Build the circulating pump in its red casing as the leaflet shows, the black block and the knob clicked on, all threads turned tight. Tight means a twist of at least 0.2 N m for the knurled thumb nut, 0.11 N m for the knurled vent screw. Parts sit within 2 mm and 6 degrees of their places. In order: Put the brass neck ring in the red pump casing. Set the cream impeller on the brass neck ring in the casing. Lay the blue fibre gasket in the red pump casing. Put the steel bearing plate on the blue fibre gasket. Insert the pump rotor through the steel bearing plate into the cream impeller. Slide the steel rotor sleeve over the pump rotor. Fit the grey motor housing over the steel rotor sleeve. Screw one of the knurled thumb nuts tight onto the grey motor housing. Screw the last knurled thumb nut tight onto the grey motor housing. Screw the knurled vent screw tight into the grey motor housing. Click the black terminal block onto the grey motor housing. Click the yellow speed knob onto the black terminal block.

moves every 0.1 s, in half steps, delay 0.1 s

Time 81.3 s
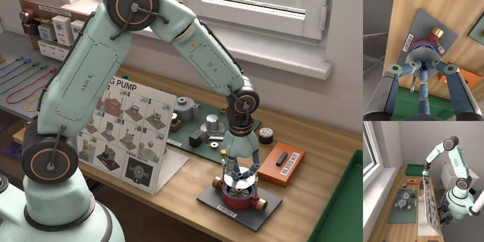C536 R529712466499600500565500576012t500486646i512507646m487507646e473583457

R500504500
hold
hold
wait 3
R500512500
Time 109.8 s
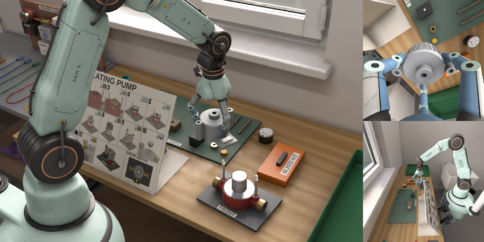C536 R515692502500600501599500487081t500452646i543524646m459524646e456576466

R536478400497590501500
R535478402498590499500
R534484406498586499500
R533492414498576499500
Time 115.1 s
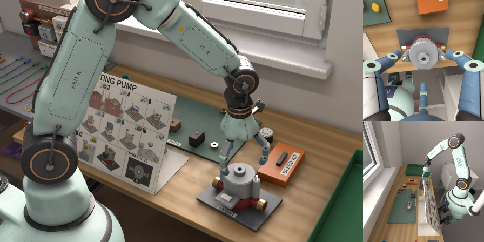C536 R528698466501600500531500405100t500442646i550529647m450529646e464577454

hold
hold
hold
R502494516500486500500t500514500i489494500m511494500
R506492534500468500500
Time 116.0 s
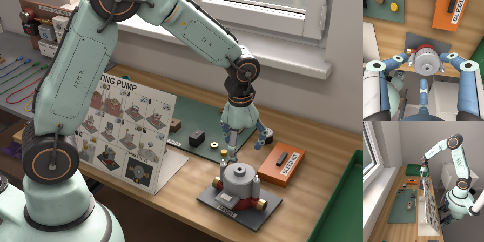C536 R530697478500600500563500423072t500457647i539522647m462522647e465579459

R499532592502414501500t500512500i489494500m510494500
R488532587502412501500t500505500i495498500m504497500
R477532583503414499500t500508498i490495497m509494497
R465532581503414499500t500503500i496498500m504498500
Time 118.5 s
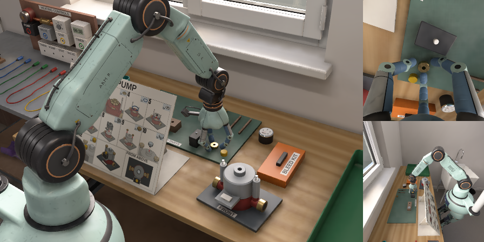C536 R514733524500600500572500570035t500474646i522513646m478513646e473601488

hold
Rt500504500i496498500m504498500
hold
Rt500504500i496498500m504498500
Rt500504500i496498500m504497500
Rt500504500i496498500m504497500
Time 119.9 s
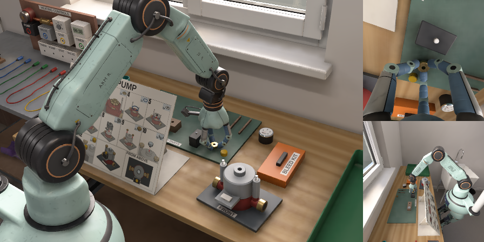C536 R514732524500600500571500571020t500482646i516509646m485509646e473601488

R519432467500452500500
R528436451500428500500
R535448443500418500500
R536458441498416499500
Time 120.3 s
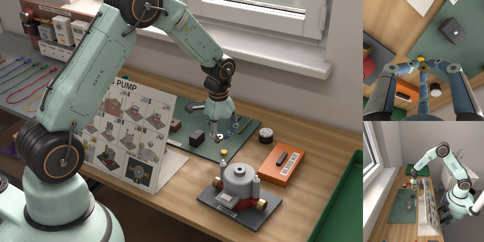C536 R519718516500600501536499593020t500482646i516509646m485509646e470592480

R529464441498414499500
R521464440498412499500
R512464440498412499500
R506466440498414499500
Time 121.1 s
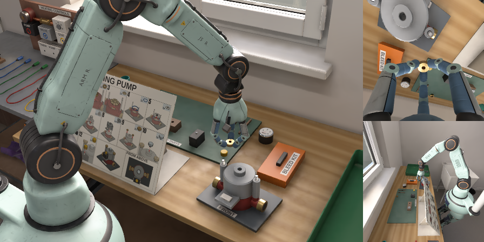C536 R524702489500600501419500559020t500482646i516509646m485509646e465581464

R477472444498424499500
R480478452498434499500
R486494465497452501500m516490491
R492506477499468502500
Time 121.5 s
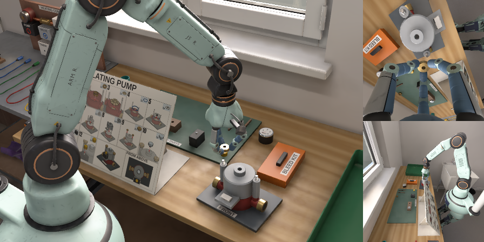C536 R519697477501600500400501509020t500482646i516509646m485509646e458575458

R497508490499484502500
R501502498
hold
hold
hold
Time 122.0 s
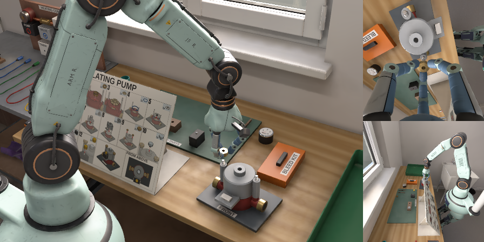C536 R519698475499600500400499498020t500482646i515509646m485508646e458574457

R500500500
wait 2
R498506499501494498500
R498514499501490498500
R500522500
R500526500500498500500
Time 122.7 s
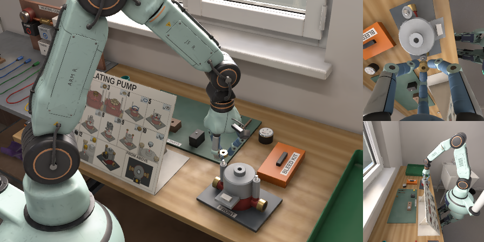C536 R518700475500600500400500494020t500482646i515509646m485508646e458575457

R500526500
R500524500
R500514500
hold
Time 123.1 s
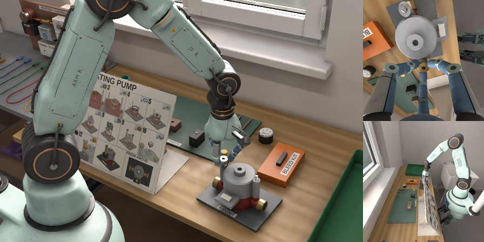C536 R518705475500600500400500494020t500482646i515509646m485508646e462577458

hold
R501502498500512500500
R501502498500528500500
R501500498500560500500i485490492m517491491
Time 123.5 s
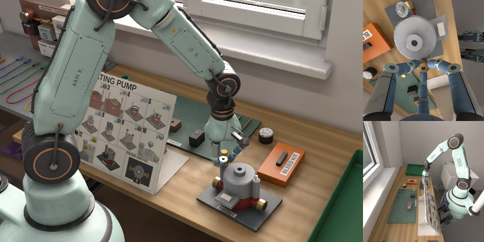C536 R518705475500600500400500500019t500482646i515509646m484508646e462577458

R501502498500592500500
R501502498499606502500
R501502498499610502500
R501502498500612500500
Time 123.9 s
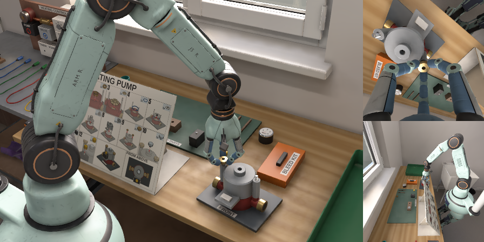C536 R519705475500600500422500563020t500482646i516509646m485509646e462577458

R498502499500608500500
R498502499500608500500i483491491m516489491
R501502498500610500500
R500500500500608500500
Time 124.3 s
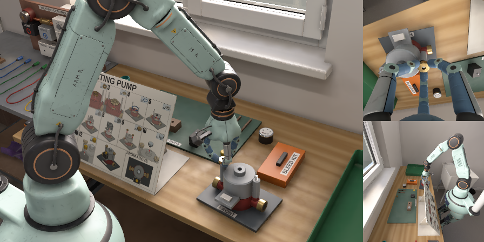C536 R519706475500600500493500600020t500483645i516509646m485509646e462577458

R500502500500610500500
R500502500502608501500
R500500500502610501500
R500502500500610500500
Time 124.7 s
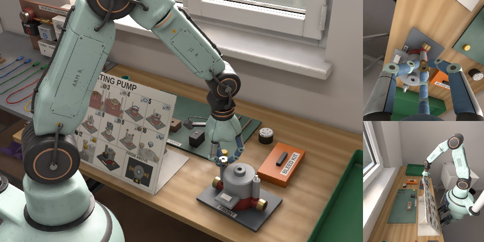C536 R518706475500600500569500572020t500482646i516509646m485509646e462577458

R500502500500610500500
R500502500500608500500i483492491m515489491
R500502500500608500500
R500502500502608501500
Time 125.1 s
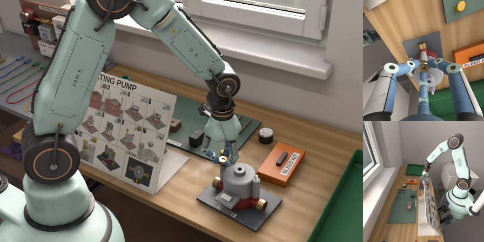C536 R518706475500600500600500508019t500482646i516509646m485509646e462577458

R500502500502608501500
R500500500500608500500
R500500500500608500500
R500502500500608500500
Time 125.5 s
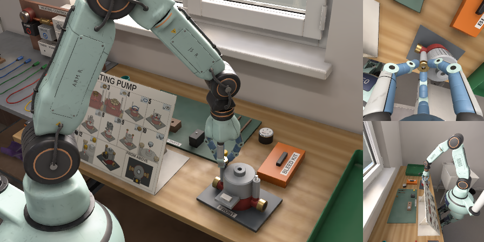C536 R518706475500600500567500425020t500482646i516509646m485508646e462577458

R500502500500608500500
R500502500500608500500
R501502498500608500500
R501502498500610500500
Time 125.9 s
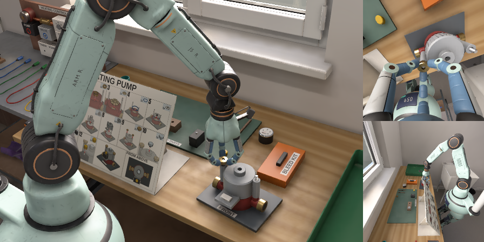C536 R518706475500600500490500400020t500482646i516509646m485508646e462577458

R500502500500608500500
R500502500500608500500
R501502498500602500500
R501500498500564500500
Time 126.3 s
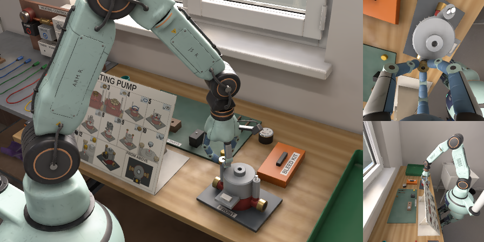C536 R518706475500600500421500439020t500482646i515509646m485508646e462577458

R501500498500522500500
hold
hold
R503502499500494500500t500510496i488494494m513493494
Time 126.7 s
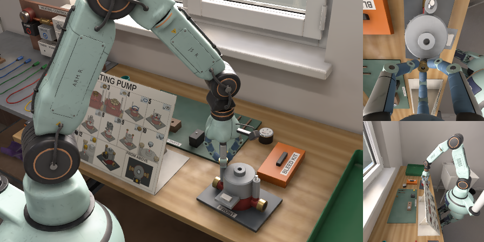C536 R518706475500600500411500455020t500482646i515509646m484508646e462577458

R503502499500488500500t500503499i496498498m504498498
R503500499500478500500t500499500i501500500m499500500
R502502501500464500500t500497500i503501500m498501500
R502502501500434500500t500496500i504501500m498502500
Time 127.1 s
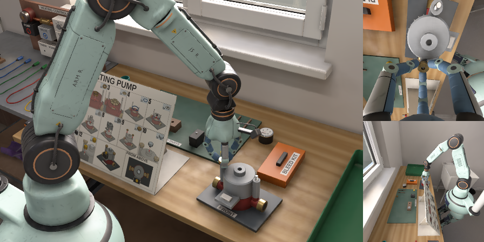C536 R519706475500600500417500445023t500481646i516510646m482508647e462577458

R500500500500406500500
R500500500500394500500t500499500
R500500500500392500500m498502500
R500500500500392500500t500499500i502501500
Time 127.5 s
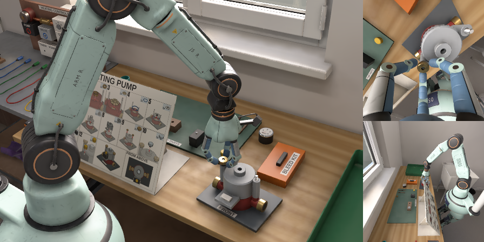C536 R519706475500600500462500408028t500477646i519511646m480510647e463577459

R500500500500392500500
R500500500500392500500i502501501
R500500500500392500500t500499501m500501500
R500500500500394500500
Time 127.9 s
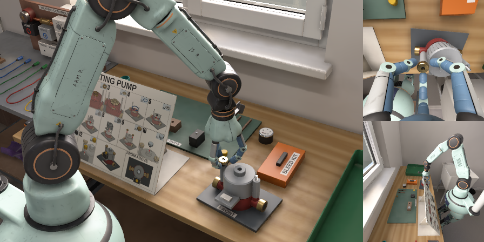C536 R519706475500600500550500414032t500476646i521512646m479511647e463577459

R500500500500392500500
R500500500500392500500
R500500500500394500500
R500500500500392500500
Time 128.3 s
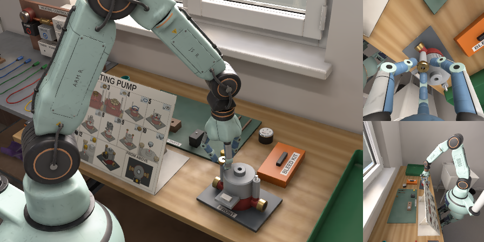C536 R519706475500600500598500478033t500476647i521512647m479512647e462577459

R500500500500396500500
R500500500500394500500
R500500500500394500500
R500500500500392500500
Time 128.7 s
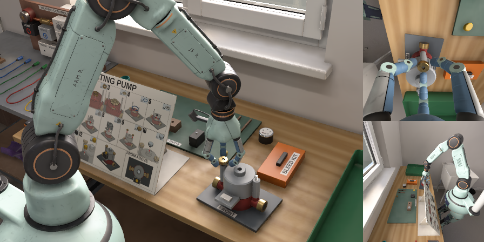C536 R519706475500600500583500555033t500476647i521512647m479512647e462577458

R500500500500392500500
R501500498500392500500
R501500498500392500500
R500500500500394500500
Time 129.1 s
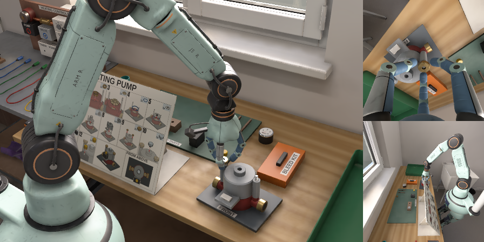C536 R519706475500600500527500596033t500476647i521512647m479512647e462577458

R500500500498394499500
R500500500498392499500
R499500502500392500500
R499500502500394500500
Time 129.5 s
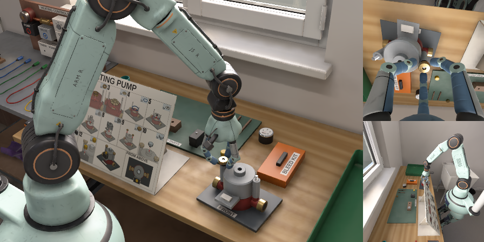C536 R519706475500600500440500580033t500476647i521512647m479512647e463577458

R500500500500392500500
R500500500500394500500
R500500500500400500500
R500500500500438500500
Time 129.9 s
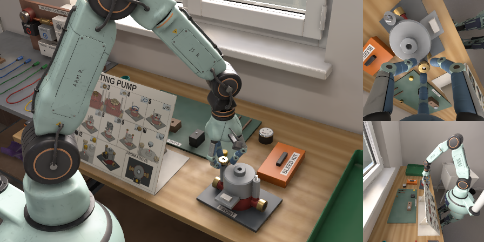C536 R519706475500600500402500521033t500476647i521512647m479512647e463577459

hold
hold
hold
R498500499t500506500i495497500m505497500
R498500499500504500500
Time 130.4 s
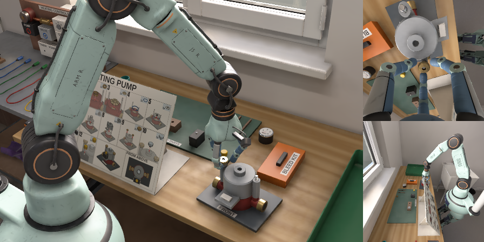C536 R519706475500600500400500494033t500476647i521512647m479512647e463577459

R500500500500506500500t500506500i495497500m505497500
R500500500500508500500t500506500i495497500m505497500
R500500500500510500500t500501499i497498499m501500499
R500500500500520500500t500506497i493496496m508495496
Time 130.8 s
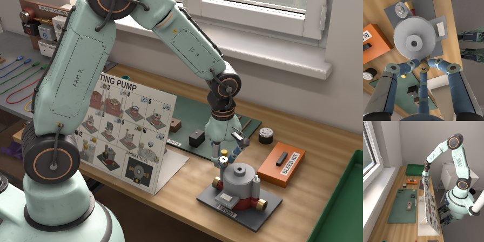C536 R519706475500600500400500499022t500482648i517510648m483510648e462577459

R500500500500554500500t500511494i486492492m514491492
R500500500500590500500i487493493
R500500500500606500500t500511495i486494493
R500500500500608500500t500512495i484493492m515490492
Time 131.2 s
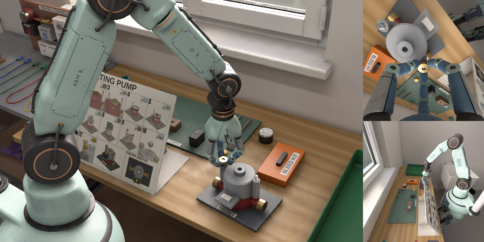C536 R518706475500600500411500546020t500483646i516508647m484510647e462577459

R500500500500610500500t500514493i482492490m516488490
R500500500500608500500i482491490m517488490
R500498500500608500500
R500498500500610500500
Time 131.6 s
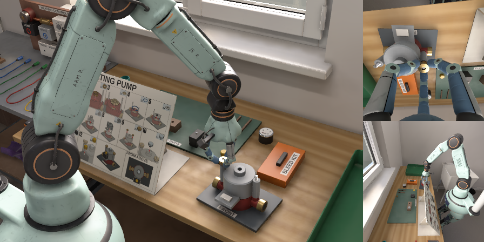C536 R518706475500600500474500596020t500483646i516508646m485510646e463577458

R500500500500608500500
R502500501500606500500
R502498501500608500500
R500498500500610500500i481492490m516487490
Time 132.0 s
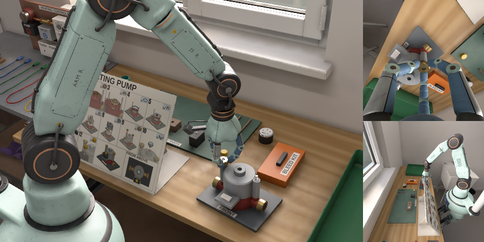C536 R518706475500600500552500585019t500483646i516508646m485510646e462577459

R500500500500610500500
R500500500500610500500
R503498499500610500500
R503498499500608500500
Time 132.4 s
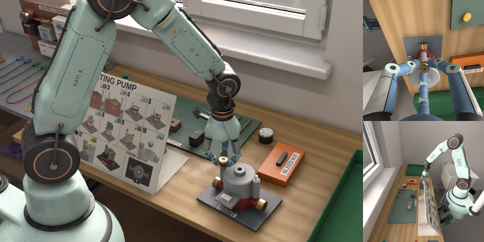C536 R518706475500600500598500519019t500483646i516509646m485509646e462577459

R501500498500610500500
R501500498500608500500
R501498498500608500500
R501498498500608500500
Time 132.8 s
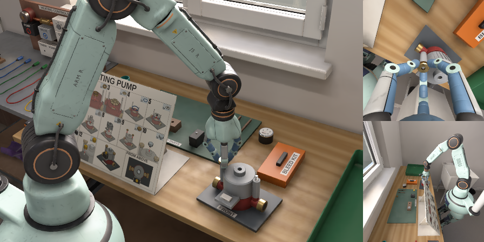C536 R518706475500600500581500441019t500482646i515508646m484509646e463577459

R500500500501610498500
R500500500500608500500
R501498498500610500500
R500500500500608500500
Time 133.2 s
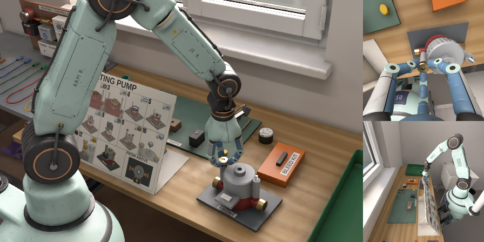C536 R519706475500600500511500401019t500482646i515508646m484509646e463577459

R498500499500608500500
R500498500500610500500
R500500500500610500500
R500500500500602500500
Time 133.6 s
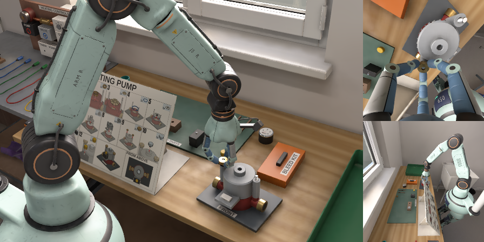C536 R519706475500600500435500424019t500482646i515509646m484509647e463577459

R500498500500564500500
hold
hold
hold
